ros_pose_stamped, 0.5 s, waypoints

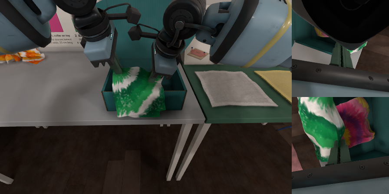R 599 -20 127, 32 26 -91, 94 2 34, 3. L 588 82 167, 33 -18 -93, -94 -1 -34, 2. Base. Head 0 42. Camera 242 0 364, 74 0 -67, 0 -100 0
right_pose: {position: {x: 0.5993, y: -0.0200, z: 0.1265}, orientation: {x: 0.668, y: 0.713, z: 0.212, w: 0.028}}
right_gripper: {position: 0.0030}
left_pose: {position: {x: 0.5877, y: 0.0824, z: 0.1673}, orientation: {x: -0.686, y: 0.701, z: -0.183, w: 0.059}}
left_gripper: {position: 0.0022}
base: {forward: 0.0000, left: 0.0000, turn_left: 0.000}
head: {pan: -0.002, tilt: 0.732}

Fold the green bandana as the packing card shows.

right_pose: {position: {x: 0.6606, y: -0.0204, z: 0.1206}, orientation: {x: 0.668, y: 0.712, z: 0.213, w: 0.030}}
right_gripper: {position: 0.0044}
left_pose: {position: {x: 0.6484, y: 0.0824, z: 0.1627}, orientation: {x: -0.686, y: 0.701, z: -0.186, w: 0.061}}
left_gripper: {position: 0.0055}
